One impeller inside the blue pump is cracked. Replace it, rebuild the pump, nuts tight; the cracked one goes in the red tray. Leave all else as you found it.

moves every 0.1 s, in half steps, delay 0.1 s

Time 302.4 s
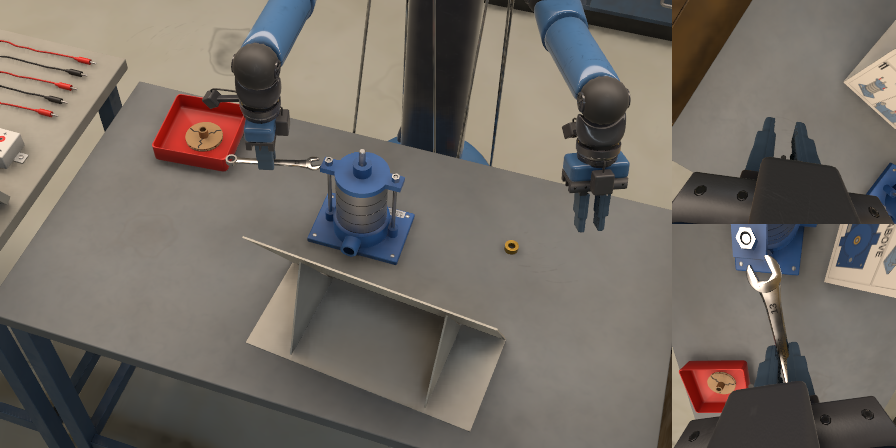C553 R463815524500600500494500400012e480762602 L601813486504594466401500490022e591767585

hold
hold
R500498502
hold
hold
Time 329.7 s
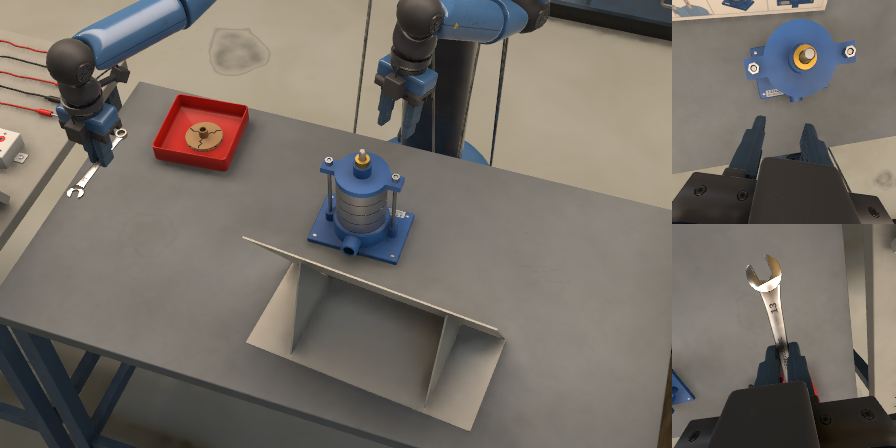C553 R389813523500600500409500541012e442755583 L521806534486598484422499562042e581785592

R500538502e500540500 L500538502e500540500
R500538500e498540500 L502540500e500540500
R500536500e498540500 L502538500e498540498
R500536500e500540500 L500538500e498540498
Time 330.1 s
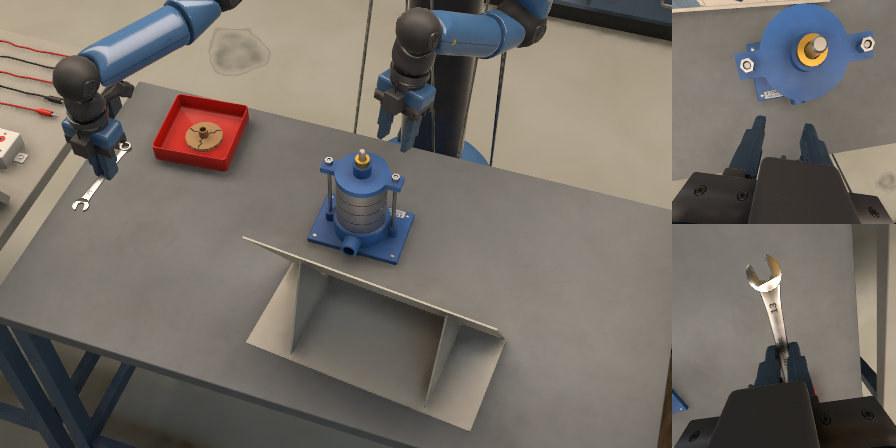C553 R389822523500600500409500541012e442764583 L521815535486598484422499562042e581794592

R500538500e500540500 L500538500e498540498
R500542500e500540500 L500542500e500540500
R500538500e500540500 L500540500e500540500
R500536502e500540500 L500538502e500540500
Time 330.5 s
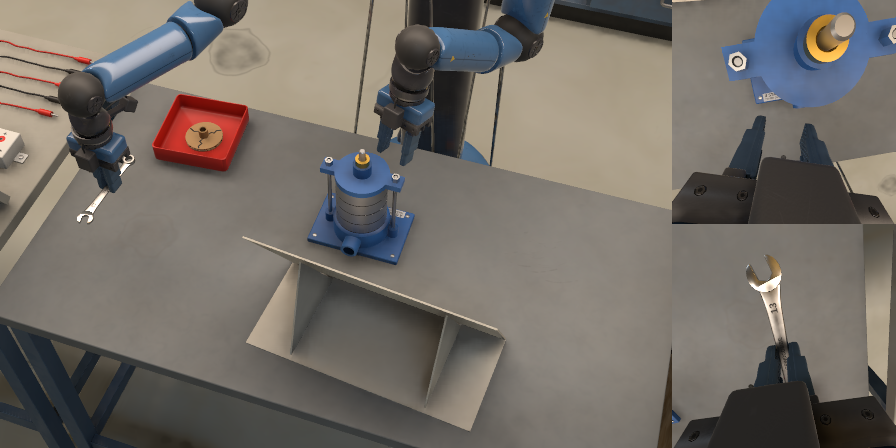C553 R389831523500600500409500541012e442773583 L521824534486598484422499562042e581803592

R500538502e500540500 L500538502e500540500
R502538500e500540500 L502538500e498540500
R502536500e500540500 L502536500e498540498
R500530500e500540500 L500530500e496540496
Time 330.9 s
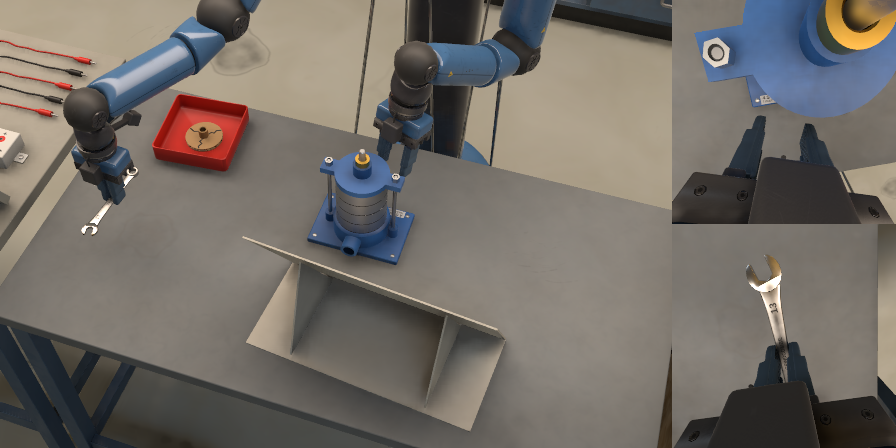C553 R389840523500600500409500541012e442782583 L521832535486598484422499562042e581812592

R500520500e498532500 L500520500e494532496
R500508500e500516500 L500510500e496516498
hold
hold
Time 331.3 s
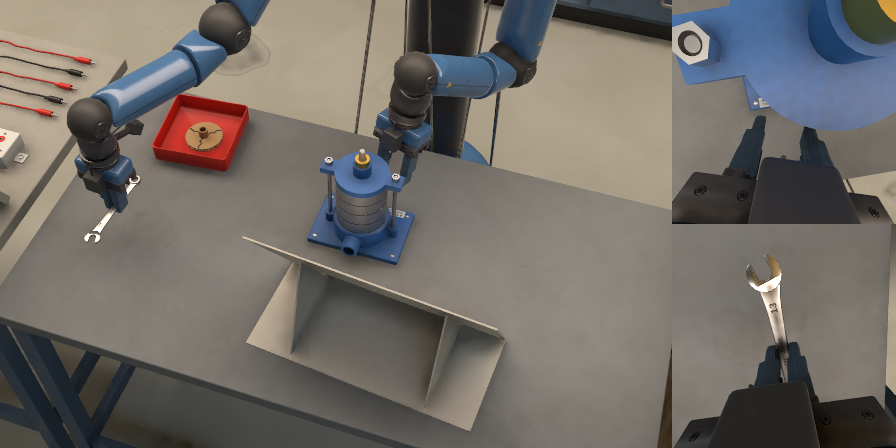C553 R389844523500600500409500541012e442786583 L521836534486598484422499562042e581817592

hold
hold
R500512504
R502526506500502500500
